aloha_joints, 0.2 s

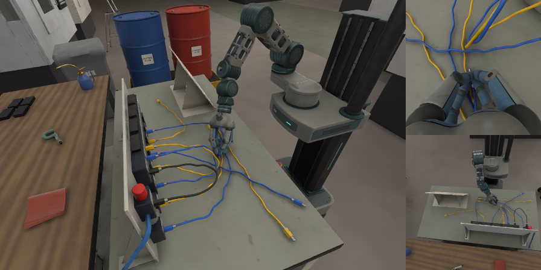R joints 89 -101 42 112 -27 -4 96, 491 81 29, 34 53 -78, 29 -84 -45, 0, tips 0 -6 160, 12 0 161, 0 9 160, -21 0 157. Torso joints 586. Base. Camera 693 653 632, -18 -74 -65, -96 28 -6
[1.551, -1.766, 0.735, 1.963, -0.464, -0.069, 1.667, 0.00, 0.000, -0.006, 0.160, 0.012, 0.000, 0.161, 0.000, 0.009, 0.160, -0.021, 0.000, 0.157, 0.586, 0.000, 0.000, 0.000]

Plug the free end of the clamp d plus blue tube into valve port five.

[1.550, -1.767, 0.731, 1.966, -0.460, -0.069, 1.668, 0.00, 0.000, 0.007, 0.152, -0.008, 0.000, 0.150, 0.000, -0.009, 0.150, -0.008, 0.000, 0.152, 0.586, 0.000, 0.000, 0.000]
